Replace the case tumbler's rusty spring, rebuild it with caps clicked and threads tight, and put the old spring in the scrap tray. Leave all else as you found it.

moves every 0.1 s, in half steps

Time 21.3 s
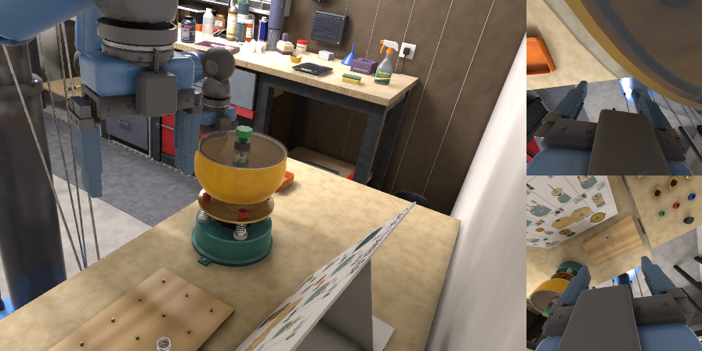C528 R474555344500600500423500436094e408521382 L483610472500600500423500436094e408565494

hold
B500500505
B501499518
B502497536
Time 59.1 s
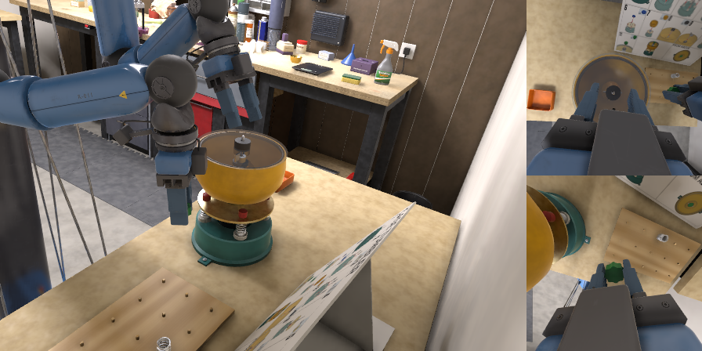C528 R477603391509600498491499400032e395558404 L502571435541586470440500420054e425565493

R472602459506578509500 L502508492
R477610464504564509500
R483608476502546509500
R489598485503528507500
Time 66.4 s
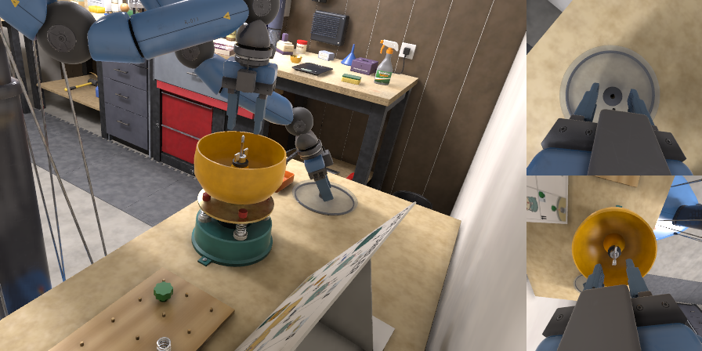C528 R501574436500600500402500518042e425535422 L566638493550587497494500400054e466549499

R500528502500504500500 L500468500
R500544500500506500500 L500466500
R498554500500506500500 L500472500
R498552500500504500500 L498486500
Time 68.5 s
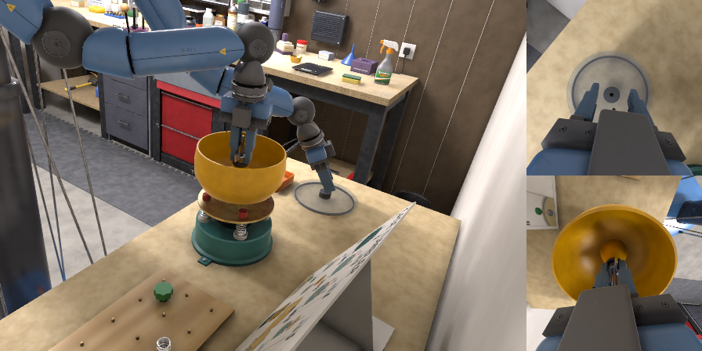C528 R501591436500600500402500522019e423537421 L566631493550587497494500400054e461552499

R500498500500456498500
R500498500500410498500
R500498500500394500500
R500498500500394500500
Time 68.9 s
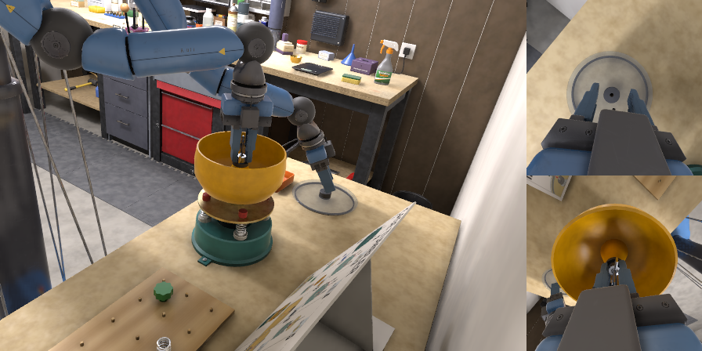C528 R501591436500600500405500469018e423537421 L566631493550587497494500400054e461552499

R500498500500394500500
R500498500500392500500
R500498500500392500500
R500498500500394500500
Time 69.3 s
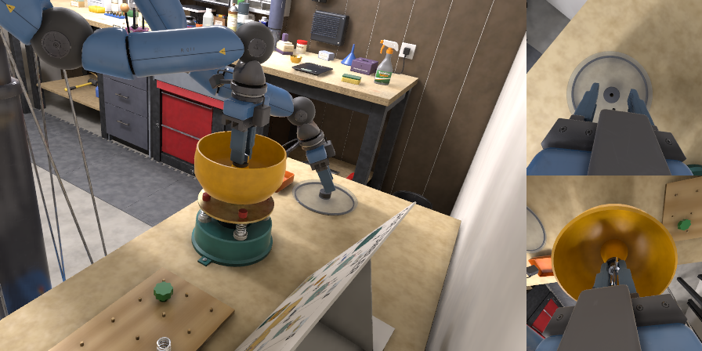C528 R501591436500600500449500414018e423537421 L566631493550587497494500400054e461552499

R500498500500394500500
R500498500500394500500
R500498500500394500500
R500498500500392500500
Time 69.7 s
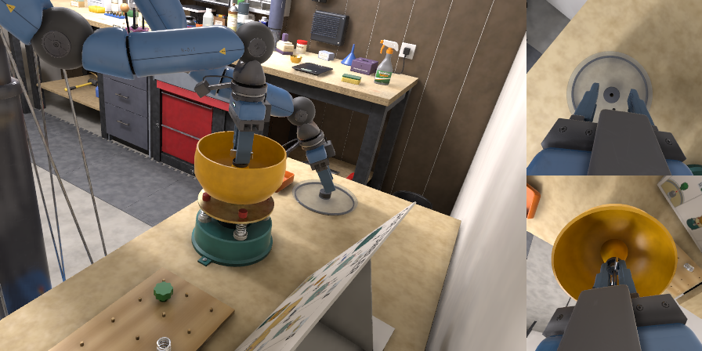C528 R501591436500600500537500407018e423537421 L566631493550587497494500400054e461552499

R500498500500392500500
R500498500500394500500
R500498500500394500500
R500498500500394500500
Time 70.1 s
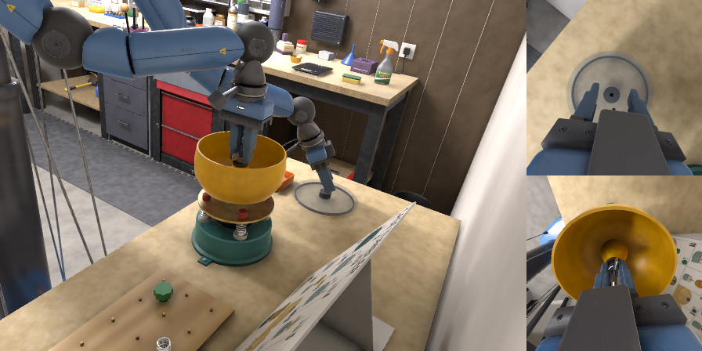C528 R501590436500600500593500463018e423537421 L566631493550587497494500400054e461552499

R500498500500394500500
R500498500500392500500
R500498500500392500500
R500498500500394500500
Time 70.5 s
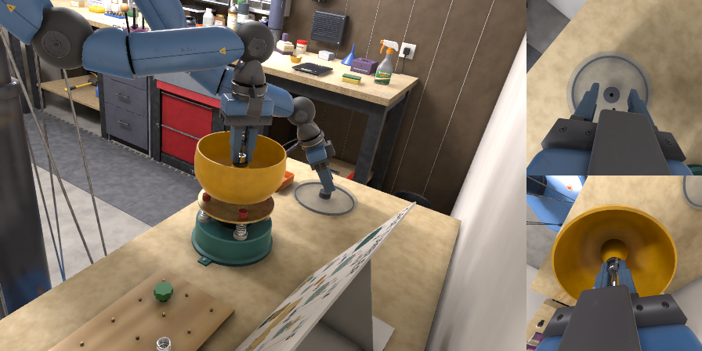C528 R501590436500600500590500543018e423537422 L566631493550587497494500400054e461552499

R500498500500394500500
R500498500500394500500
R500498500500394500500
R500498500500400500539
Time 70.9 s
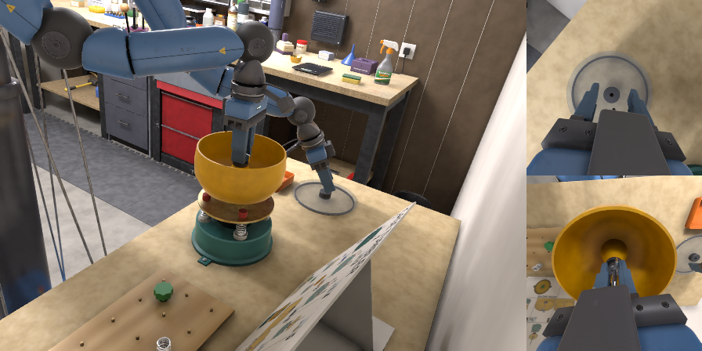C528 R501590436500600500541500591018e423537422 L566631493550587497494500400054e461552499

R500498500500438500500
R500498500500478500500
hold
hold
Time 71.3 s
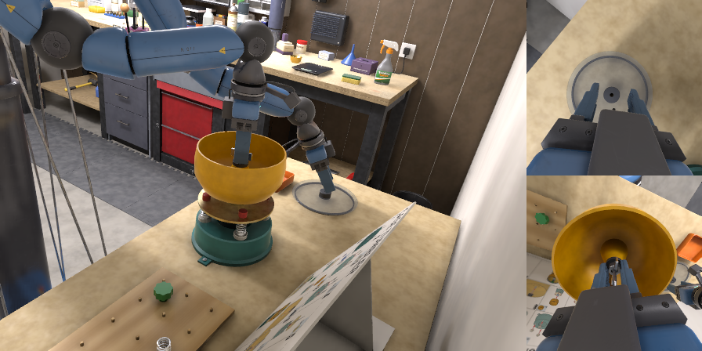C528 R501590436500600500503500600031e423537422 L566631493550587497494500400054e461552499

hold
hold
hold
R498500500500508500500
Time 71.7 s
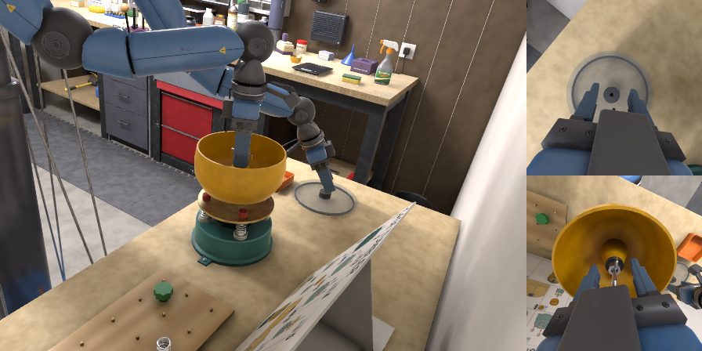C528 R501590436500600500503500600057e423537422 L566631493550587497494500400054e461552499

R498500500500548500500
R500500500500588500500
R500500500500606500500
R500500500500610500500
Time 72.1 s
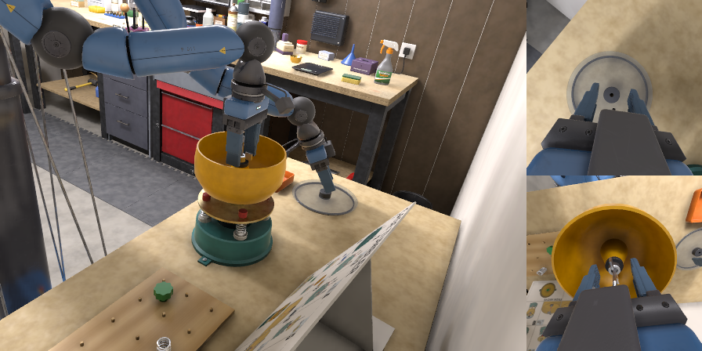C528 R501590436500600500556500583057e423537422 L566631493550587497494500400054e461552499

R498500502500610500500
R498498502500610500500
R498498500500610500500
R500500500500610500500
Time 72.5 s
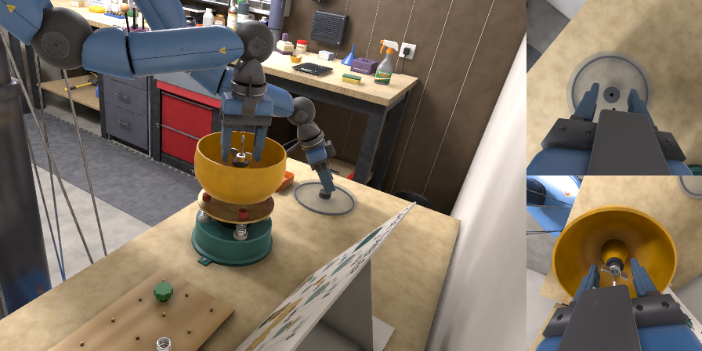C528 R501590436500600500599500513057e423537422 L566631493550587497494500400054e461552499

R500500500500608500500
R500498500500608500500
R500498500500610500500
R500500500500610500500
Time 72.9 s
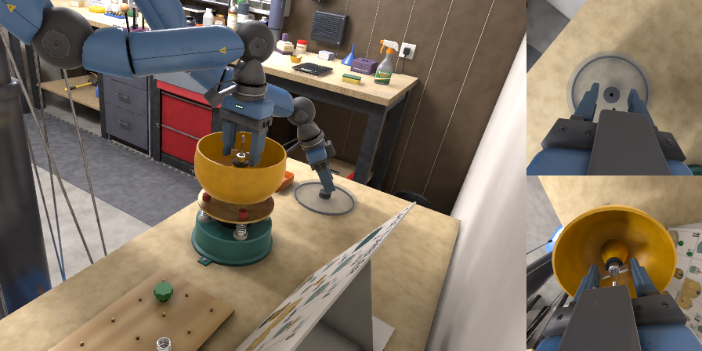C528 R501590436500600500576500435057e423537422 L566631493550587497494500400054e461552499

R500500500500610500500
R500500500500610500500
R498500500500610500500
R498498500500602500460
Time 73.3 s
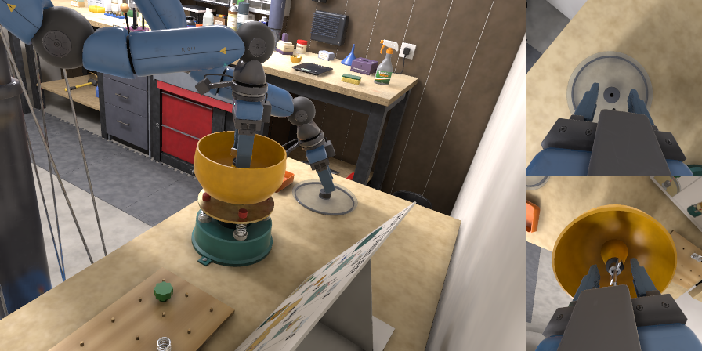C528 R501590436500600500502500400057e423537422 L566631493550587497494500400054e461552499

R500498500500564500460
R500500500500522500460
hold
R500500500500500500460
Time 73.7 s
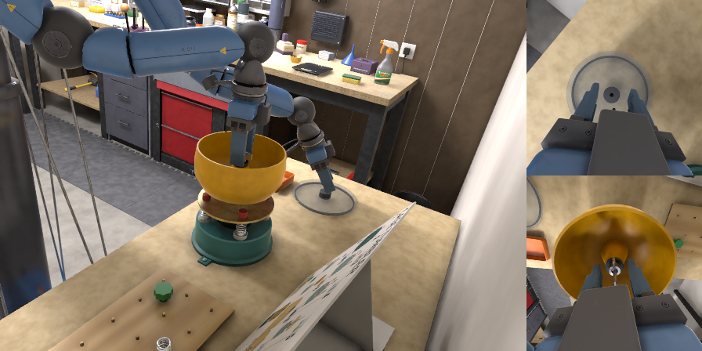C528 R501590436500600500474500404041e423537422 L566631493550587497494500400054e461552499

R500498500500500500460
hold
hold
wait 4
R498496502
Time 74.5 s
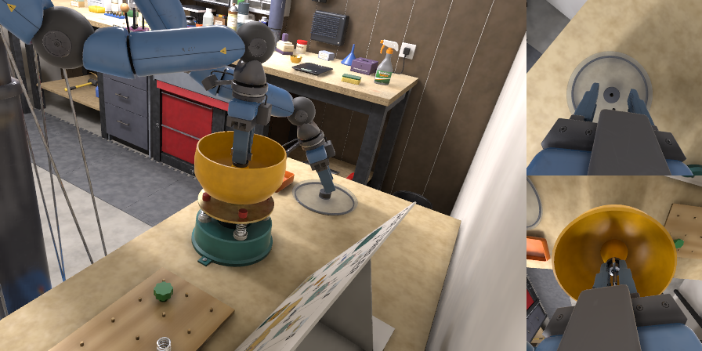C528 R501590436500600500474500404020e423537422 L566631493550587497494500400054e461552499

hold
hold
hold
R498496502500452500500
